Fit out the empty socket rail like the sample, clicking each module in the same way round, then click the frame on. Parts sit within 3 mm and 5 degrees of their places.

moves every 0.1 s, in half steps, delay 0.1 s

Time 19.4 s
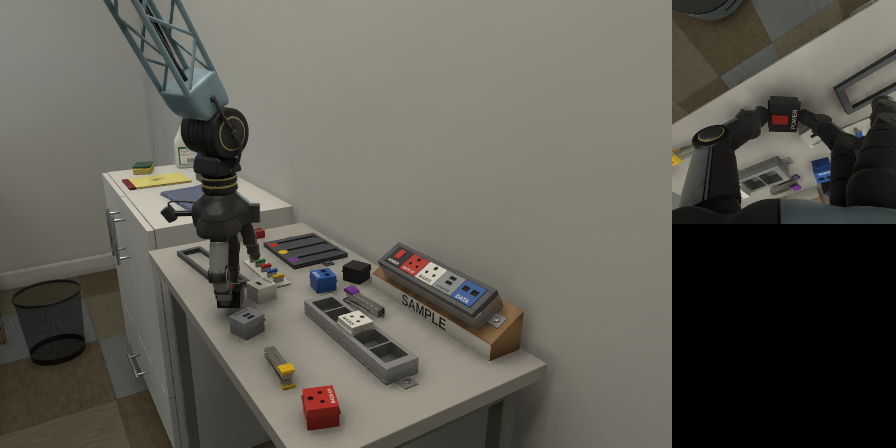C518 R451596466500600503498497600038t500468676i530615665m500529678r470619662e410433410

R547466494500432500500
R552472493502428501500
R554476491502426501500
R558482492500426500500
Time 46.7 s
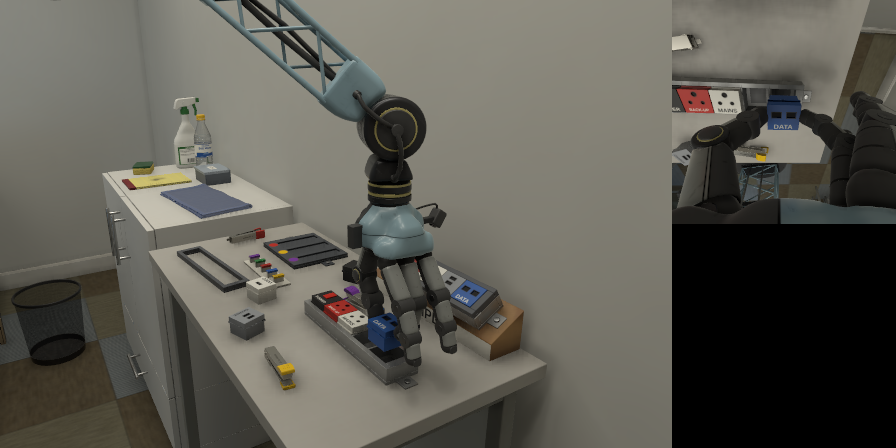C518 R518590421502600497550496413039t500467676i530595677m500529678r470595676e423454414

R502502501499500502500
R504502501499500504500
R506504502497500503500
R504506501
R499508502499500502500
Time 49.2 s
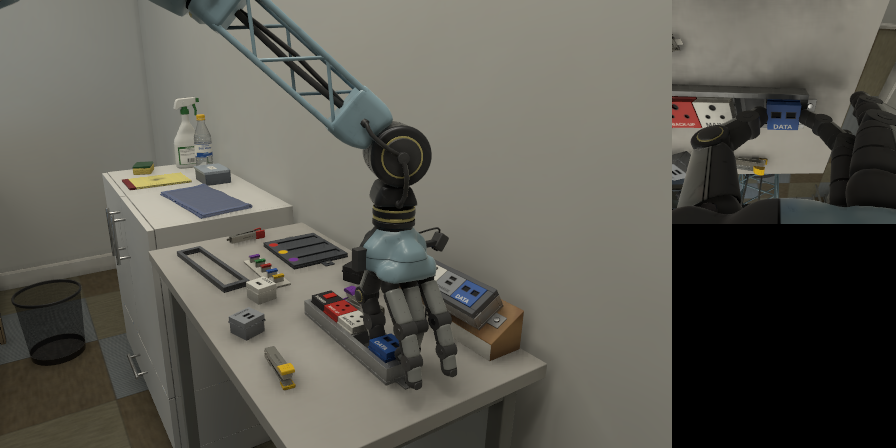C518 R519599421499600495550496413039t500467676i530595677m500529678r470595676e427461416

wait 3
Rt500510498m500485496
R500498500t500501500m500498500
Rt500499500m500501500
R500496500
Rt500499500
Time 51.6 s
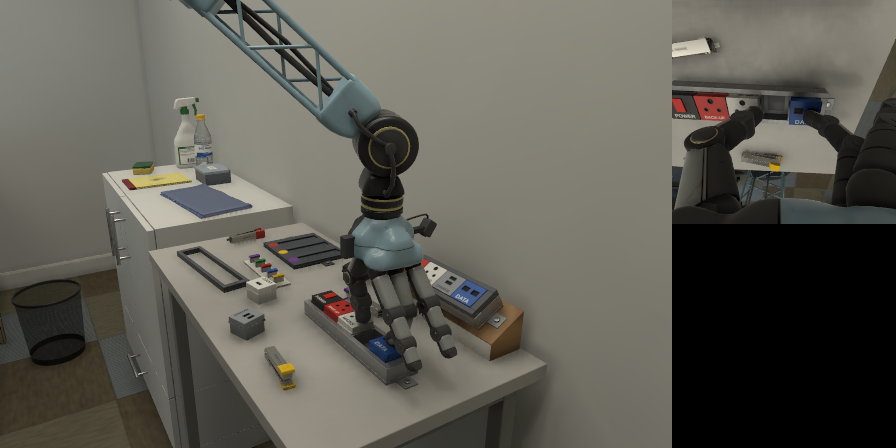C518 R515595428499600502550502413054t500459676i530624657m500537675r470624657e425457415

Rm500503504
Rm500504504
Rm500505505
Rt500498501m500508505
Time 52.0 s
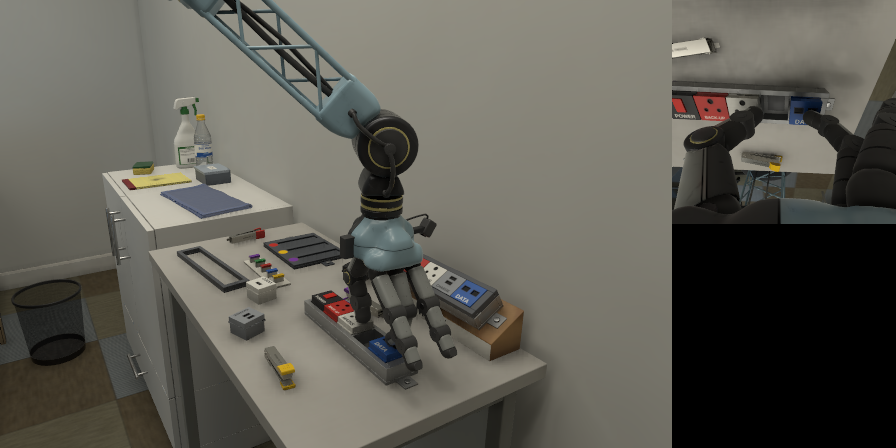C518 R515595428499600502550502413054t500459676i530624658m500537676r470625656e425457415

R497526503t500495501m500511505
R497514505t500494501m500513505
R488484505t500493500m500514504
R475452508503498503500t500497500m500514504
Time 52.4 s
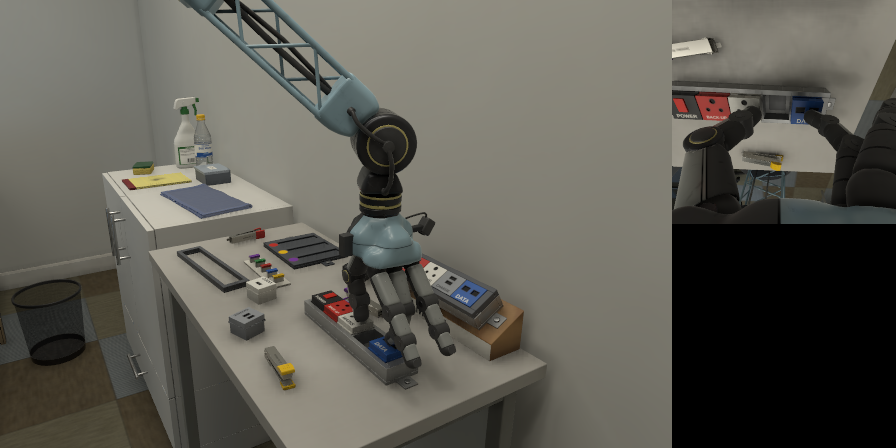C518 R514595429499600501550501413061t500456676i530624658m500540679r470625656e424456416

R443432518502494501500t500500499m500505500
R410432534500488500500m500496498
R385456544498482499500t500501500m500493497
R379478545496478499500
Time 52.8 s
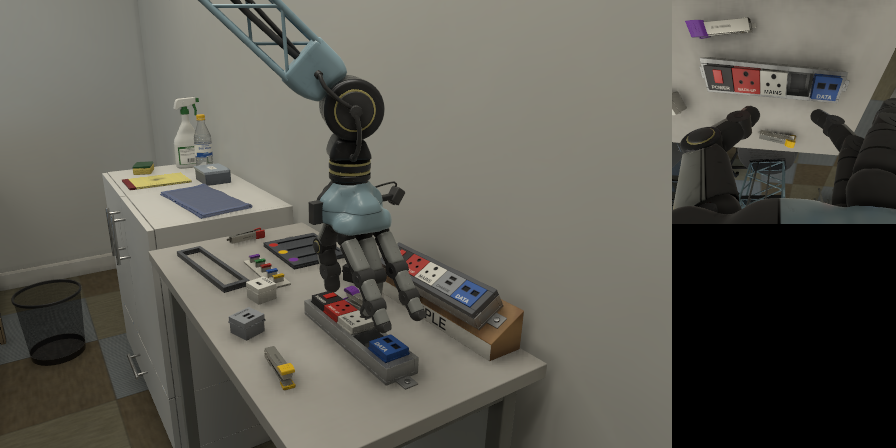C518 R501583434499600502555502416069t500455676i530624658m500547680r470625656e415444416

R374494545496476499500
R376504548496474499500
R385518544496474499500
R397526537496476499500
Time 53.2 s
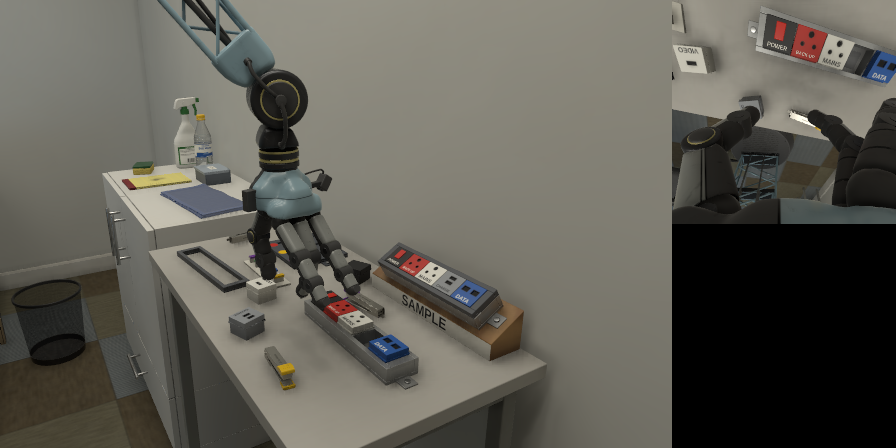C518 R476582443501600500568499427066t500455676i530624658m500543678r470625656e400431421

R421532527496482499500
R445532519498488499500
R473526509500494500500
R491516504
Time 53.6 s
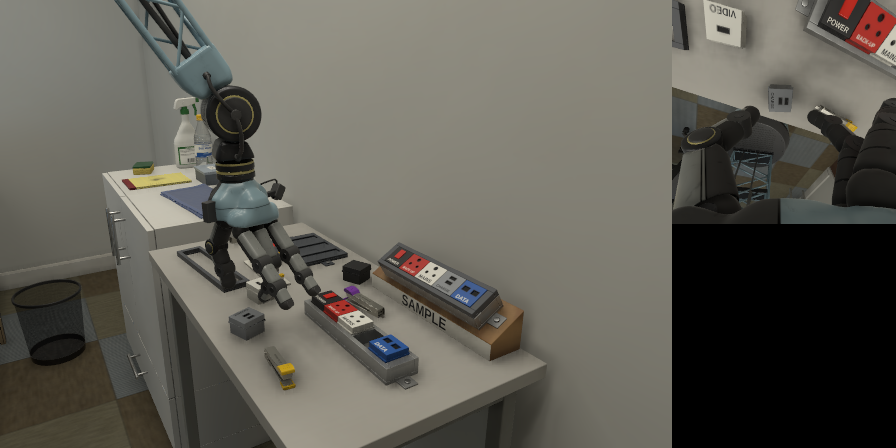C518 R461589449503600498576497435066t500455676i530624658m500543678r470625656e392428426

hold
R500502500
hold
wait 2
R501512502t500504500i500501499m500496500
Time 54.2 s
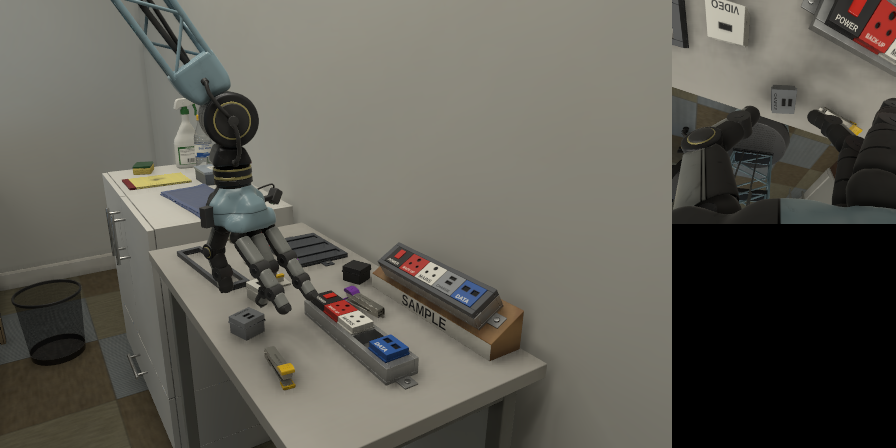C518 R460590449502600498577497436066t500455676i530624658m500543678r470625656e393429426

R503526505t500505500m500495500
R502538507t500505500m500495500
R501540504t500505500m500495500
R499536502t500505500m500495500
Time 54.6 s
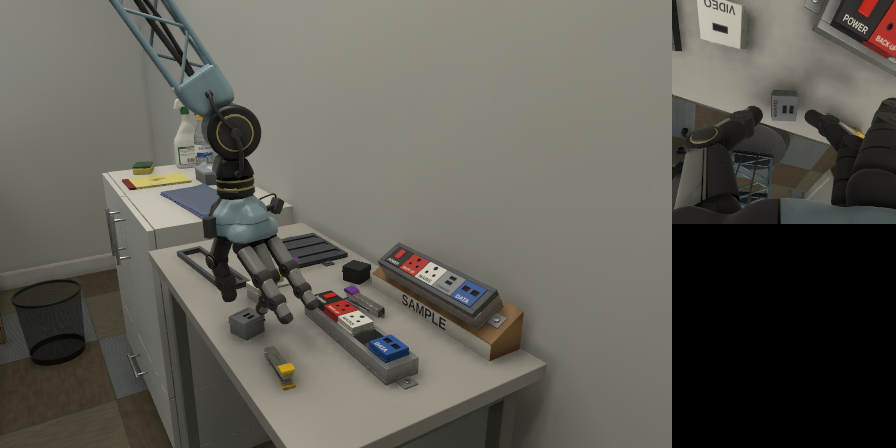C518 R461596450502600498577497436057t500459676i530623659m500539678r470625656e395432428

R500530500t500505500m500495500
R500518500t500505500m500495500
R500510500t500506500m500495500
R500504500t500506500m500495500
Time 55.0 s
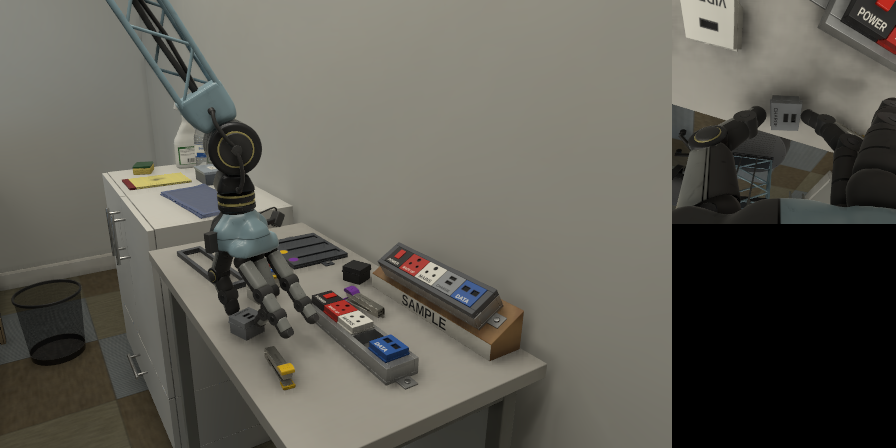C518 R461601450502600498577497436046t500464676i530623659m500533678r470625656e398436430

Rt500506500m500495500
Rt500506500m500495500
Rt500503499m500495499r500499501
Rt500509497i500499501m500485495r500494505
Rt500515495i500495504m500475491r500493506
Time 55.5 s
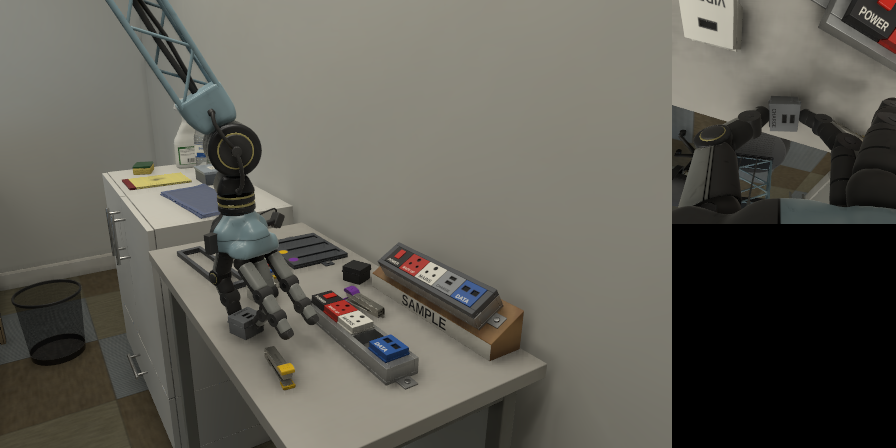C518 R461601450502600498577497436038t500469676i530623659m500530679r470625657e398437430

Rt500517494i500491507m500473490r500493506
R502494499t500518494i500491507m500473490r500492506
R507484498i500492506r500492506
R525466492500496500500i500492505r500492506
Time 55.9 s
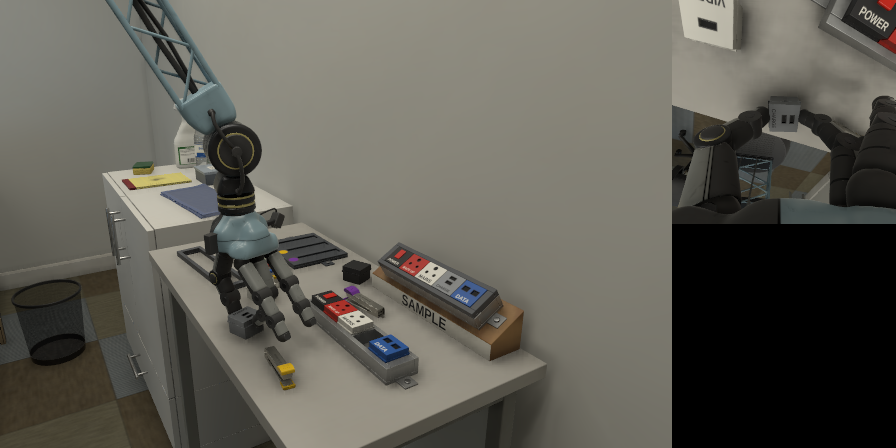C518 R461601450502600498577497436035t500470676i530615665m500528678r470617663e398436430

R546454483500488500500i500492505r500492505
R573450474500470500500i500493504r500492505
R589456468500452500500i500493504r500492505
R600464464500434500500i500494503r500492505
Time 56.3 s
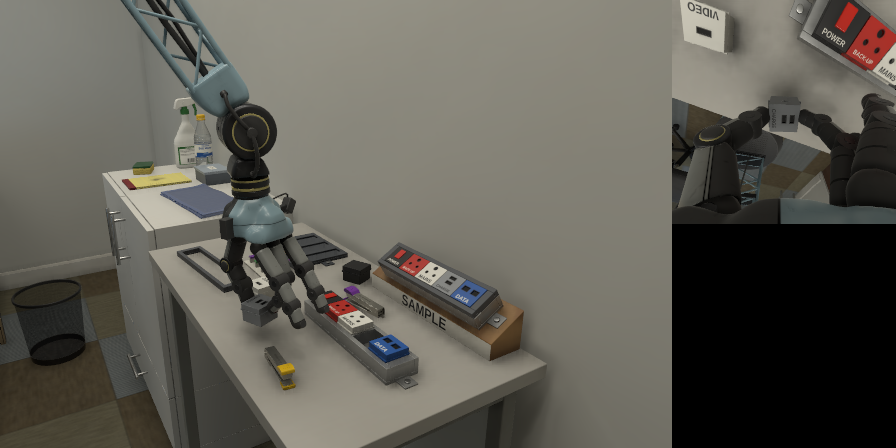C518 R470593447503600498583497444035t500470676i530606671m500528678r470607670e400434424

R603472463500424500500i500495503
R607478462500420500500i500496502r500497502
R607486462500420500500
R600496464502424501500
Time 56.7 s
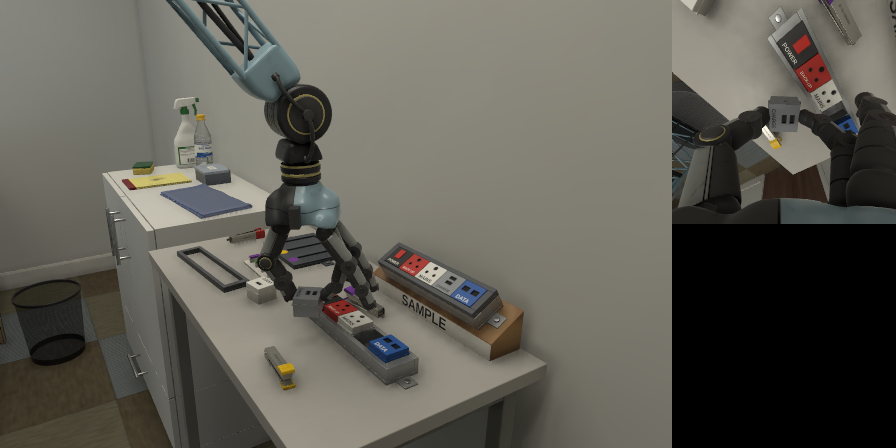C518 R491586439503600499600497492035t500470676i530599675m500528678r470600675e412436411

R591504468502428501500i500498501r500501499
R569514473501444498500
R548520484501460498500
R522518493501478498500i500499500r500498500
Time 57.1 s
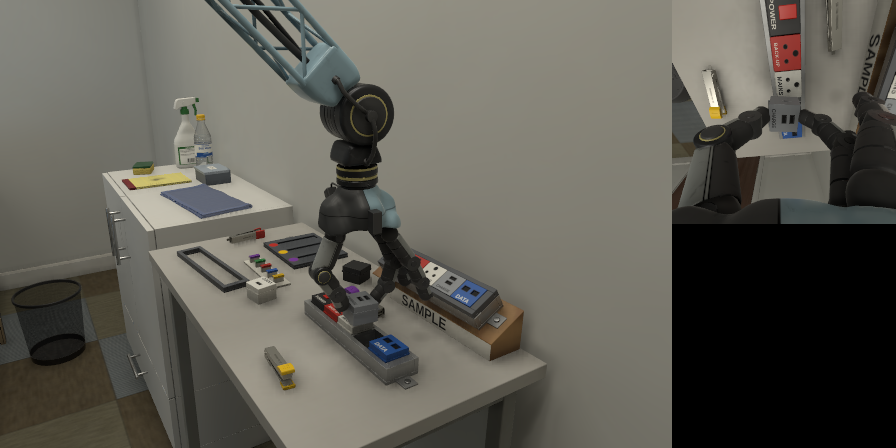C518 R509587432502600501591497541035t500470676i530597676m500528678r470600674e425445399

R509512498
Ri500499500r500496501
Ri500499500r500496502
hold
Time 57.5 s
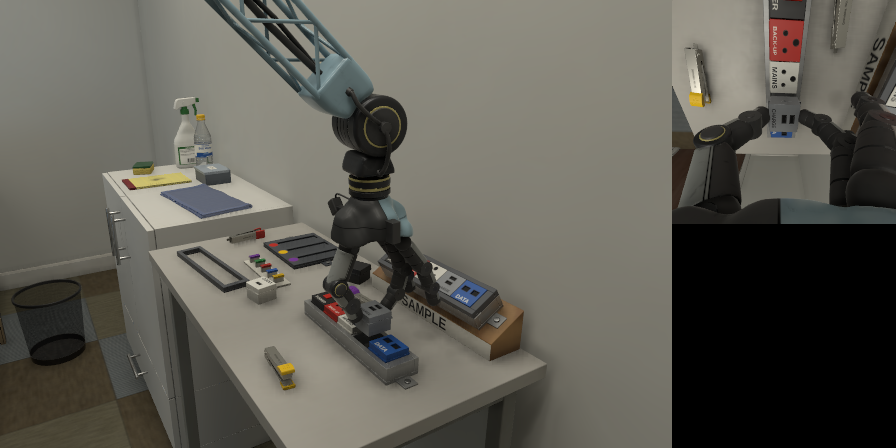C518 R512590432503600501587497550035t500470676i530596676m500528678r470597675e427448397

hold
hold
R498502499
R499506498
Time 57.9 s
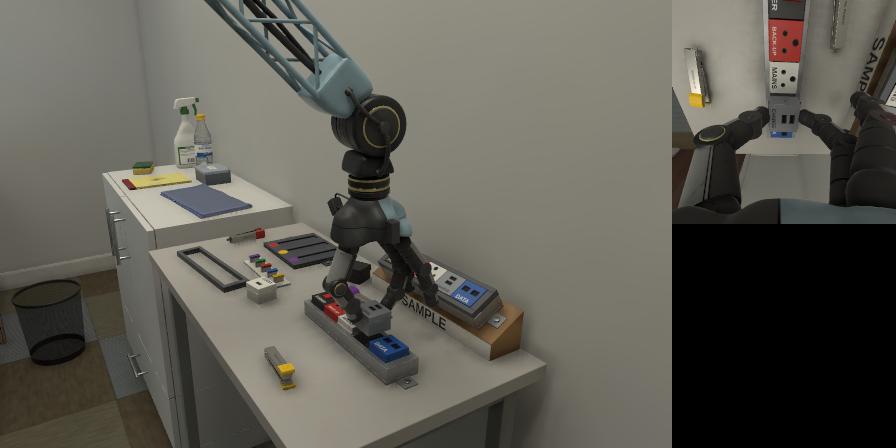C518 R512590432503600501587497549035t500470676i530595676m500528678r470594676e427448397

R499508498
R500510500
R500510500
R500510500
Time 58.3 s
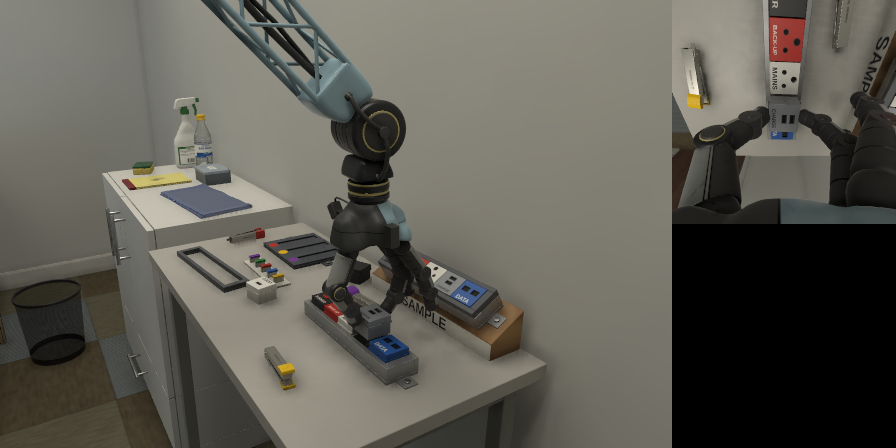C518 R512591431503600501587497549035t500470676i530595676m500528678r470594677e428449397

R498510499
R498512499
R500512500
R500510500
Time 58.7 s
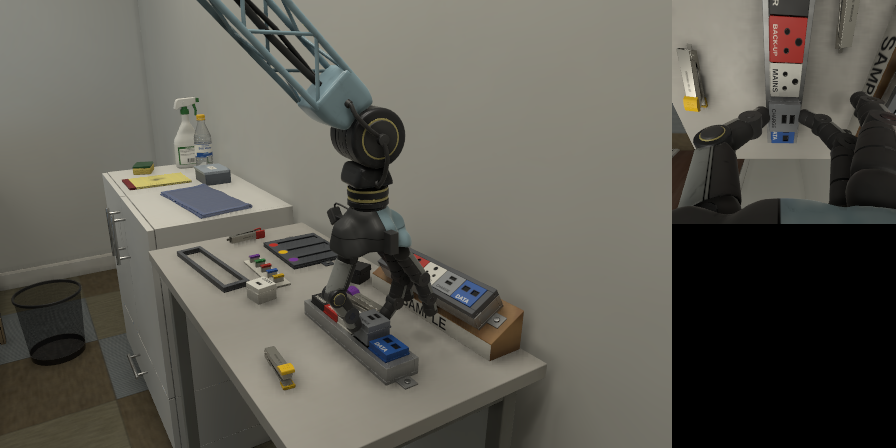C518 R512594431503600501587497549035t500470676i530595676m500528678r470594677e428450397

R500510500
R500510500
R500512500
R500510500
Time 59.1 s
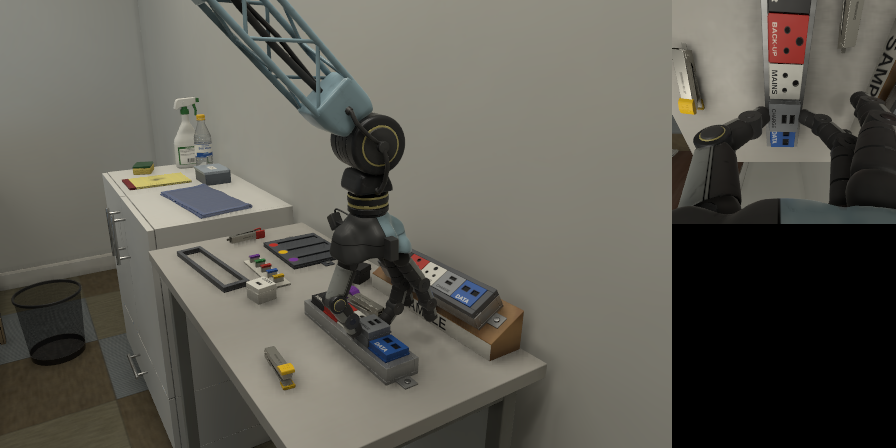C518 R512596431503600501587497549035t500470676i530595676m500528678r470594677e429451398

R500510500
R500510500
R498512499
R498508499
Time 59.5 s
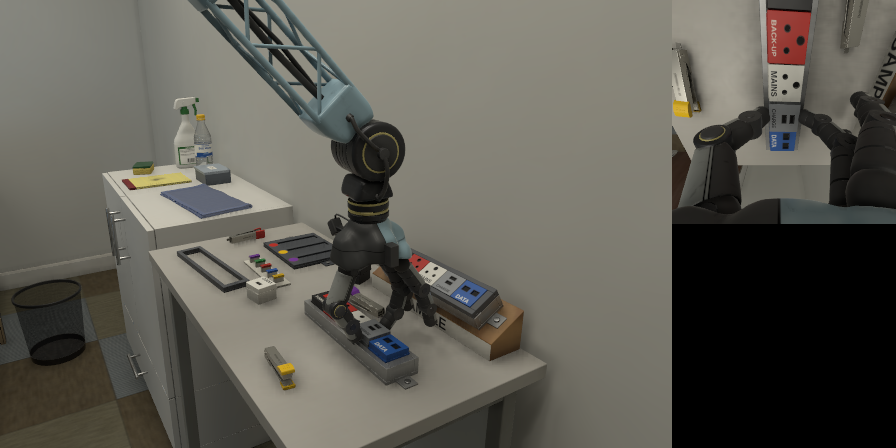C518 R512598431503600501587497549035t500470676i530595676m500528678r470594677e430453398

R500506500
R500500500
hold
hold
hold
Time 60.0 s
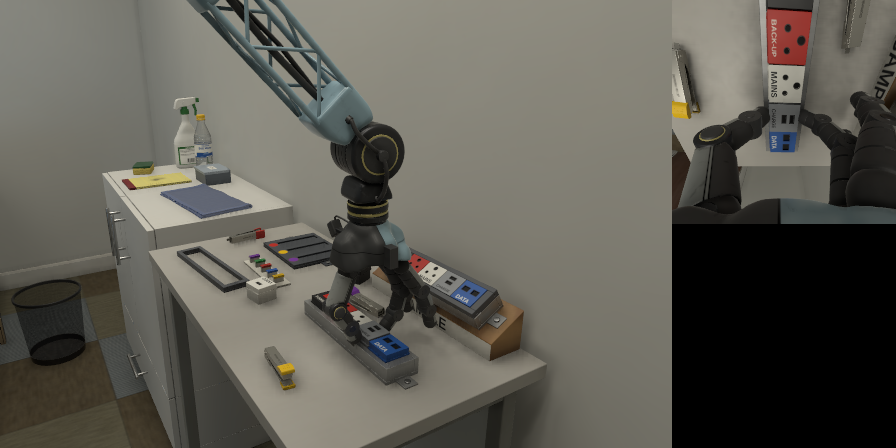C518 R512599431503600501587496549035t500470676i530595676m500528677r470594677e430453398

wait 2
R500498500t500510497m500485496
Rt500501500m500498500
R500496500t500499500m500501500
hold
R500496500t500499500
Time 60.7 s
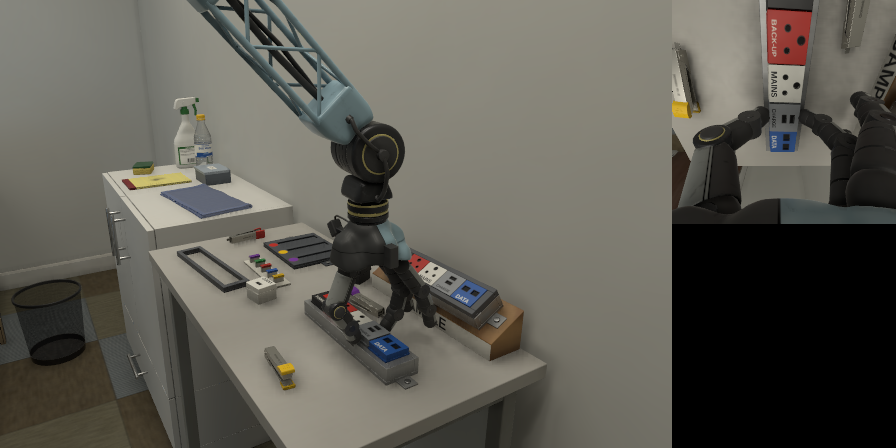C518 R512599431503600501587497549038t500469676i530595676m500530678r470594677e430453398

R500496500t500499500m500500499
R498486499t500496500m500504500
R496474499t500492500i500514493m500507500r500515492
R493470496499500502500i500520489r500520489
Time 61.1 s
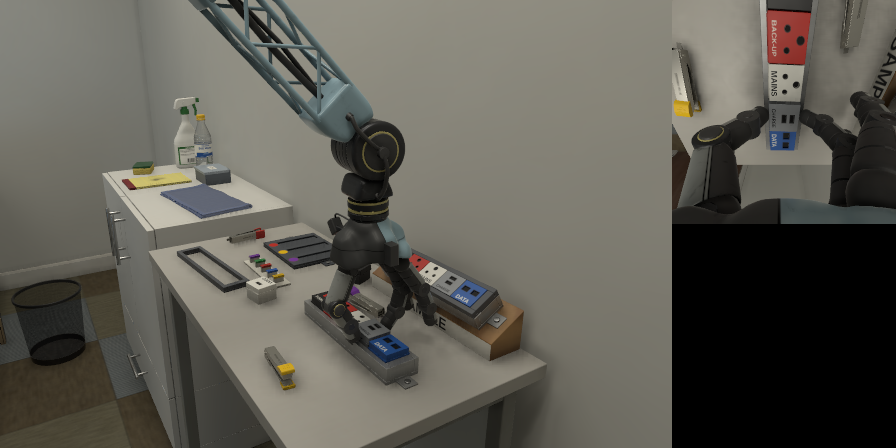C518 R512597431503600501587497549041t500467676i530595676m500531678r470594677e430452398

R488474491499500504500t500496500i500522487m500503500r500523485
R479484486496500507500i500516489r500516489
R472494482496500507500i500511491r500511491
R475504485496500507500r500506495
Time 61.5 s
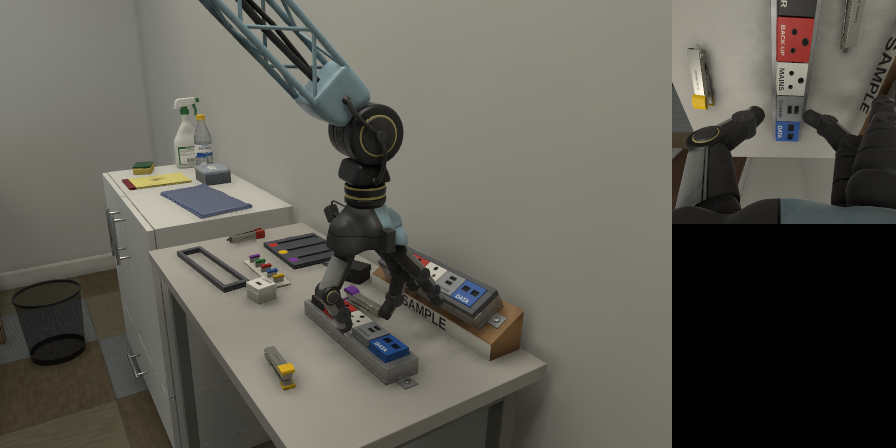C518 R510592430501600500587499549052t500461676i530618663m500537678r470618663e428448397

R482510489497500505500i500504496r500502498
R491520496i500505496
R496526499r500505496
R500528500
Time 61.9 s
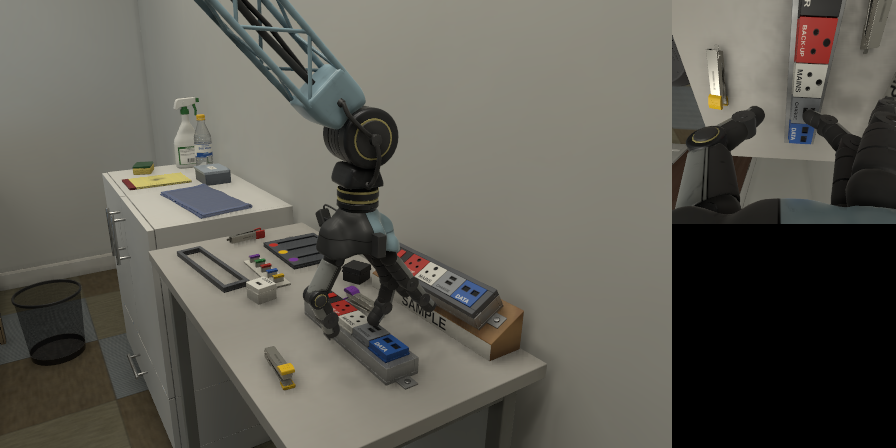C518 R505594427497600498587503549052t500461676i530621660m500537678r470621661e427448397

R499528498i500501499m500501501
R497532497r500501499
R495532497m500504504
hold
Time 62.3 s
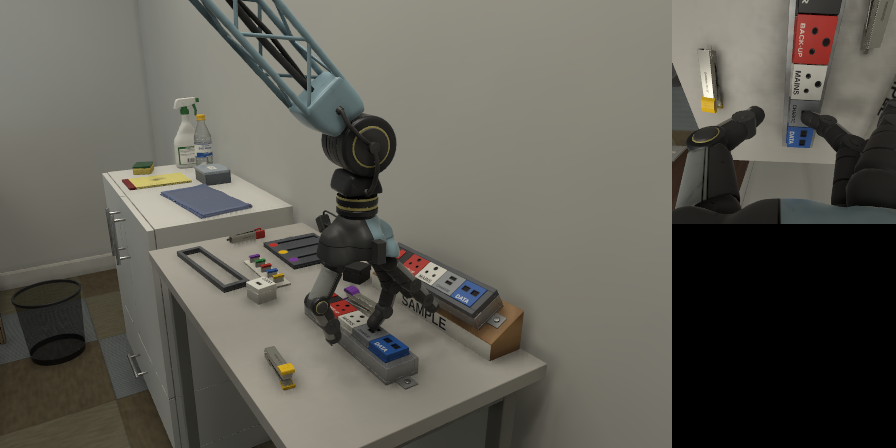C518 R506596428499600499587501550049t500461676i530625657m500533675r470625657e428449397

Rm500506506
Rm500507506
hold
R493528496m500509507
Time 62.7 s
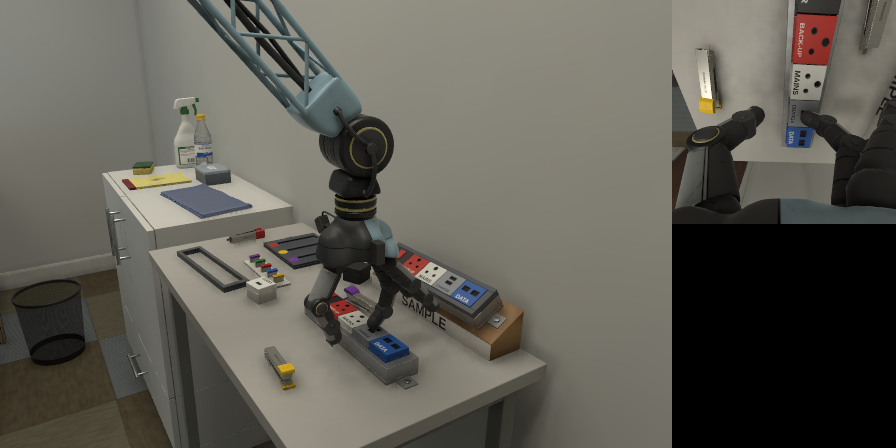C518 R506596428501600500587500550049t500461676i530625657m500533675r470624657e428449397

R493514496
R495498497m500510507
R502484501m500510505
R511468505m500509503
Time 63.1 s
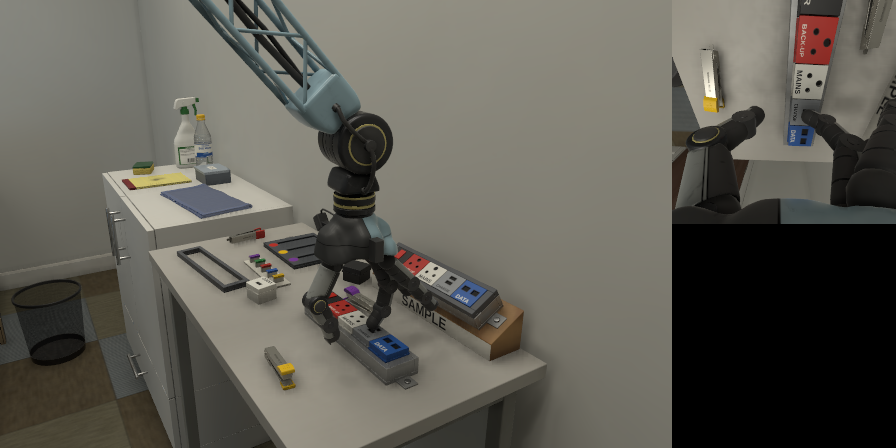C518 R505595427500600500587501550051t500461676i530625657m500535680r470624657e427448397

R513464507m500503499
R511470507m500496497
R507486504m500494496
hold
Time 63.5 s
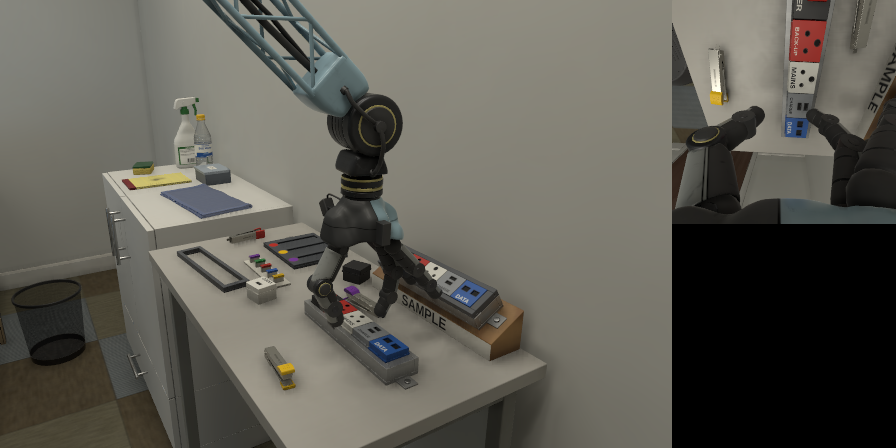C518 R507589428498600498587503549057t500461676i530625657m500541681r470624657e426447397

hold
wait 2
Rt500492503i500495504m500507502r500496504
Rt500475505i500485511m500520503r500485511
Rt500458503i500474517m500540502r500474517
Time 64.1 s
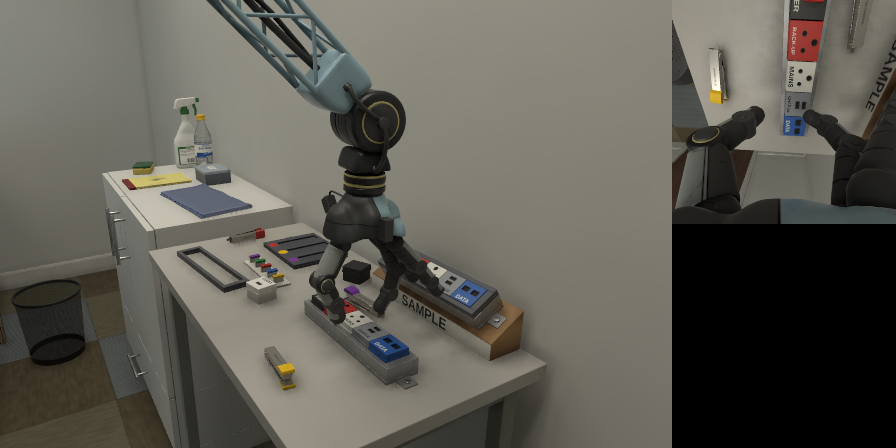C518 R508588429497600498587503549055t500460677i530624658m500538679r470624658e426447397

Rt500455498i500472517m500541499r500471517
Rt500467495i500479511m500529497
Rm500518496r500489505
Rt500491497
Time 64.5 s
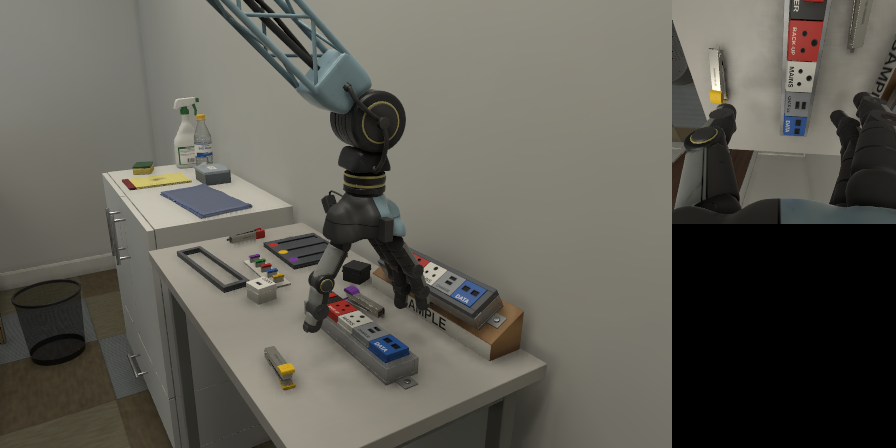C518 R508588429497600498587503549142t500415679i530595676m500581680r470595676e426447397

hold
R498498501t500499499i500497500m500499500r500498500
R494498507t500505499i500494500m500494500r500495500
R485500517t500509500i500491500m500491500r500492500
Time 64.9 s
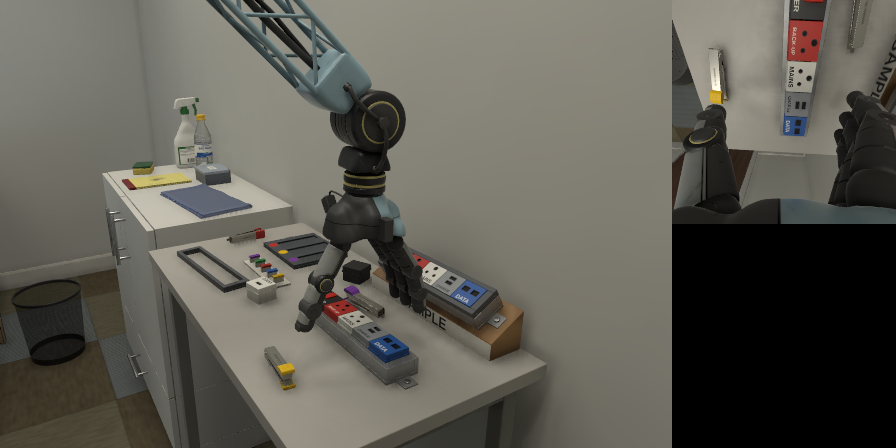C518 R508588429497600498587503549152t500407676i530590678m500589678r470590678e426447397

R465500540t500510500i500490500m500489500r500490500
R441498565500498500500t500510500i500490500m500490500r500490500
R421496587t500509500i500490500m500489500r500490500
R412498599500496500500t500507499i500490500m500489500r500489500
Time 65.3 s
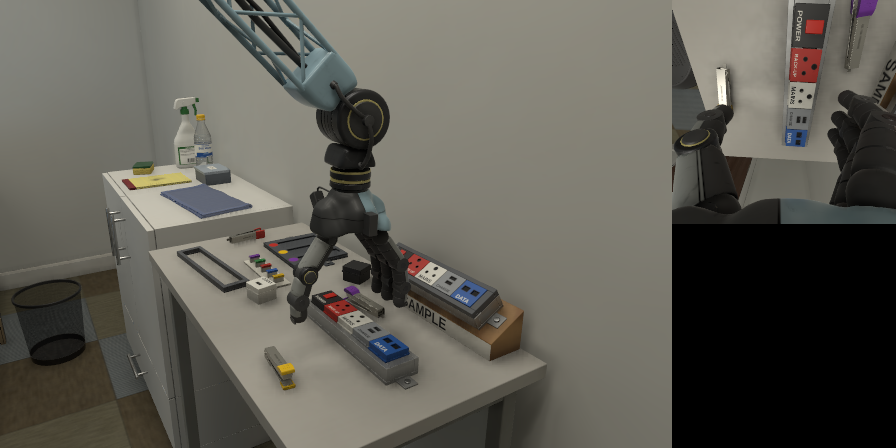C518 R501588436497600498587503550134t500419677i530578678m500576678r470578678e423444401

R408498606502496499500t500506499i500489500m500489500r500489500
R406498606502496499500t500506499i500489500m500489500r500489500
R406498606501496498500t500507500i500488500m500489500r500489500
R406500606501494498500t500508500i500488500m500490500r500489500
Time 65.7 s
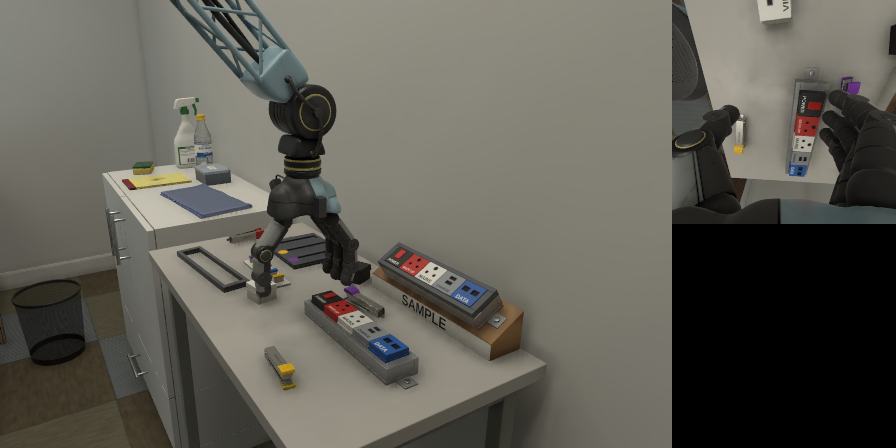C518 R483588457498600499586502552113t500427676i530565678m500563678r470565678e414439412

R406502606t500509500i500495500m500496500r500496500
R407500604502496499500t500510500i500495500m500496500r500495500
R407502604502494499500t500510500r500496500
R406506606t500499500i500498500m500499500r500499500
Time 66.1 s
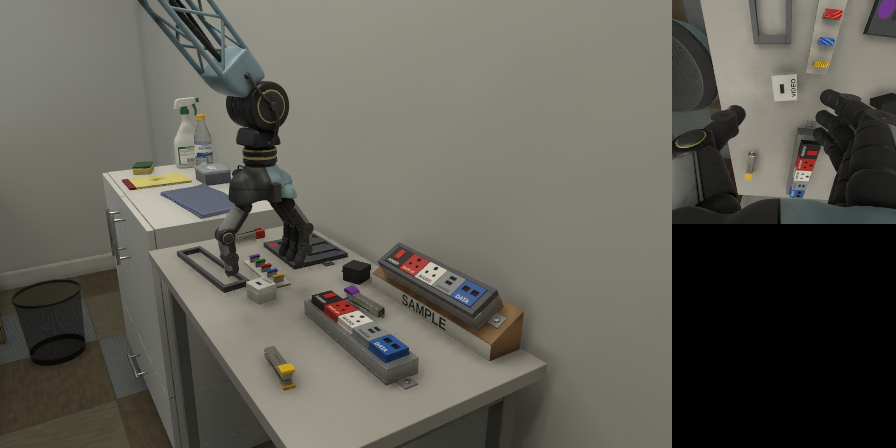C518 R464588479500600500584500554096t500436676i530555678m500555678r470557678e403437425

R406508606501494498500t500505500i500495500m500495500r500496500
R407510604t500501500i500499500m500499500r500499500
R410512598502496499500t500506500
R421516589502496499500i500499500m500499500r500498500
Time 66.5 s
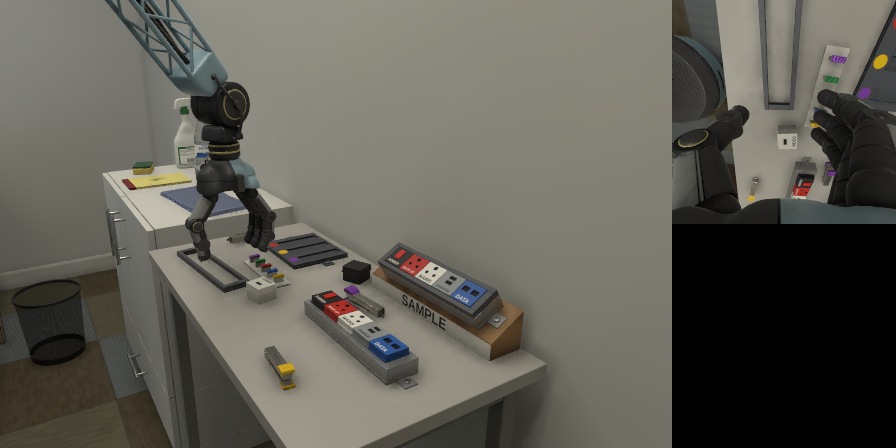C518 R444589501501600500582499558088t500440676i530551678m500552678r470553678e392439438

R438520569502496499500t500510500i500496500m500496500r500495500
R456522550t500501500i500501500m500501500r500500499
R476516527502498501500t500501500r500502500
R491512510t500498500r500503500
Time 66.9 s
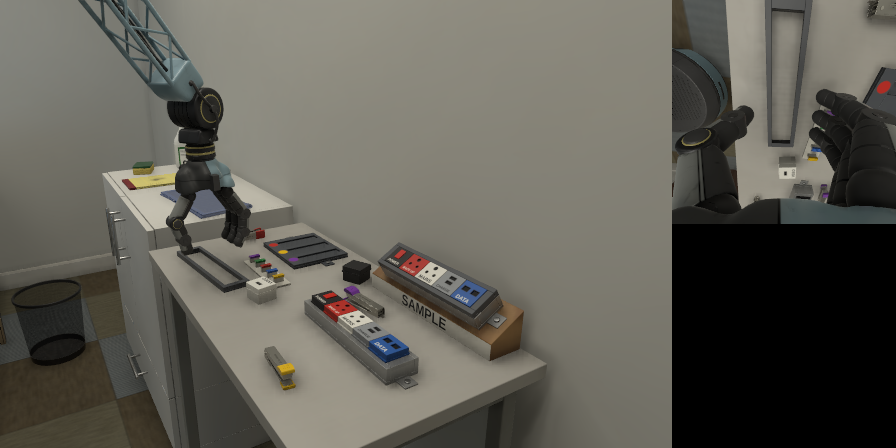C518 R431593516502600501580498559080t500447676i530550678m500550678r470550678e385443447

hold
hold
hold
R500500500
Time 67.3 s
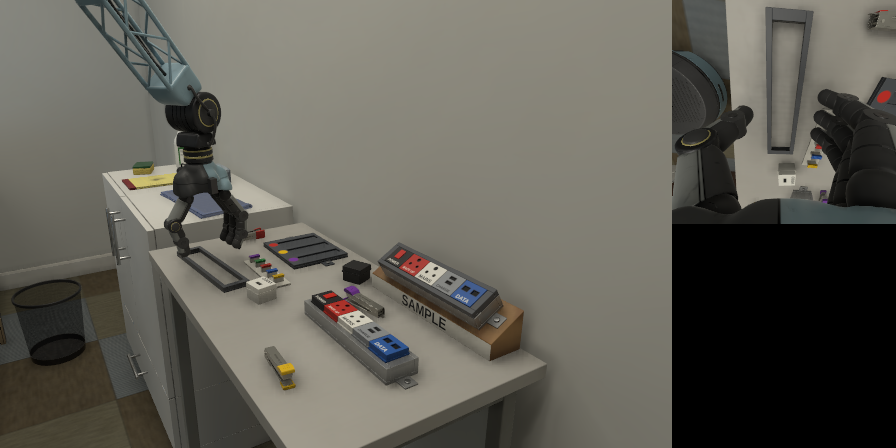C518 R430595518502600501580498560084t500445676i530552678m500553678r470553678e385444448

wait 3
R500508500t500503500i500496500m500497500r500497500
R500518500t500505500i500495500m500495500r500495500
R500532500i500495500
R501542502t500505500i500495500m500495500r500495500
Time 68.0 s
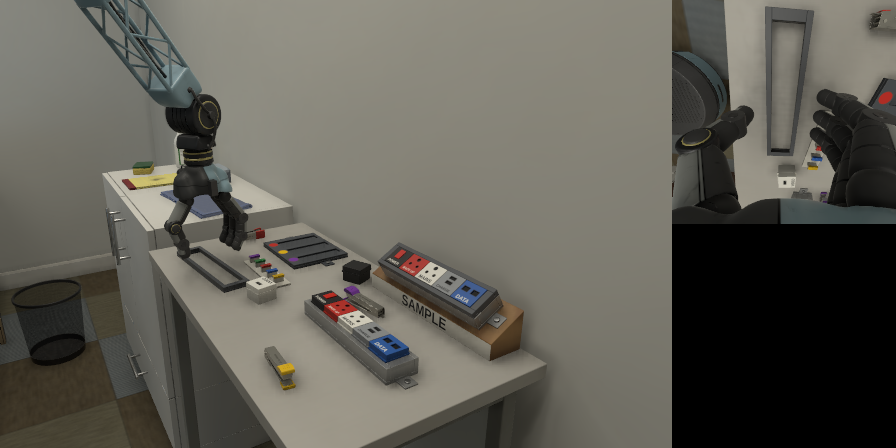C518 R430596518502600502580498560081t500447676i530550678m500551678r470551678e386445449

R500542500t500505500i500495500m500495500r500495500
R500534500t500505500i500495500m500495500r500495500
R500520500t500505500i500495500m500495500r500495500
R500510500t500505500i500495500m500495500r500495500
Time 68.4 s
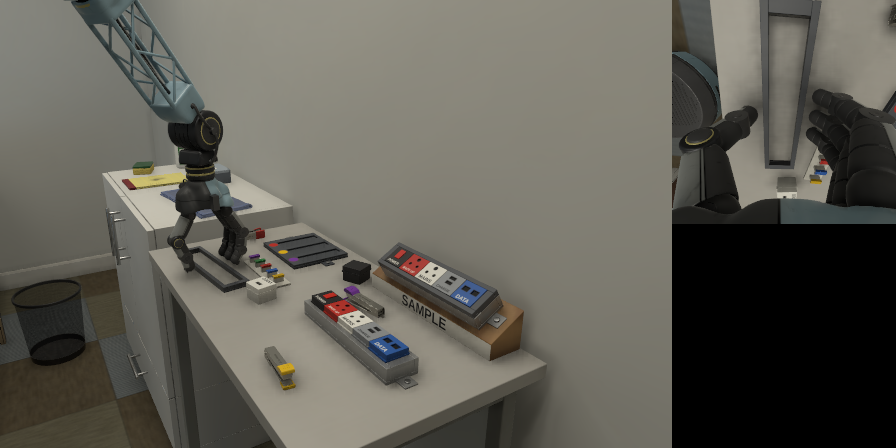C518 R430604518502600501580498560070t500452676i530544678m500545678r470545678e387450451

Rt500505500i500495500m500495500r500495500
Rt500505500i500495500m500495500r500495500
R502504501t500505500i500495500m500494500r500495500
Rt500506500i500495500m500494500r500495500
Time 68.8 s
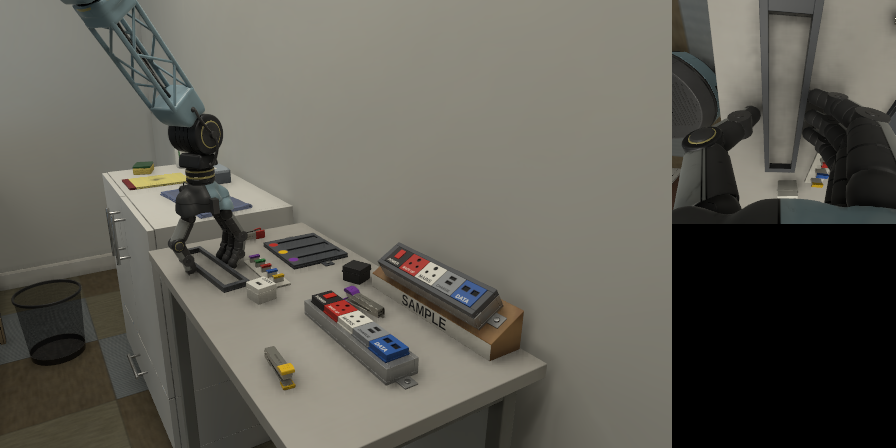C518 R430605518501600501580498560061t500456676i530539678m500539678r470540678e388451452

Ri500495500m500494500r500495500
Rt500501500i500499500m500499500r500495500
Rt500504499i500499499m500498499r500499499
Rt500510498i500496499m500495499r500497499
R500502500t500517496i500493498m500492498r500494498
R500494500t500518496i500492498m500492498r500493498
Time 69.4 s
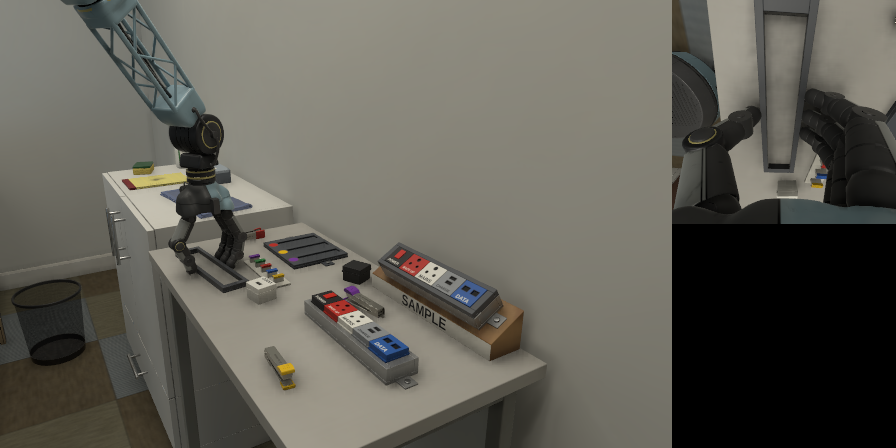C518 R430605518501600501580499560055t500457676i530535678m500535678r470535678e388451452

R503482497i500492499m500491498r500492499
R514456485
R532432471500502500500
R555422448
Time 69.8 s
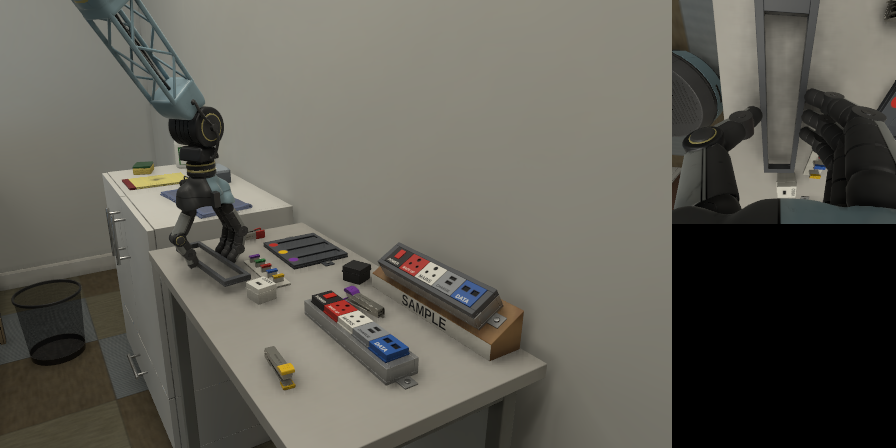C518 R432600516502600501580498560054t500458675i530535678m500535678r470535678e387448450

R572428432498502501500e534456434
R585438419497504503500e543466433
R591448414497504505500
R593458413497504503500
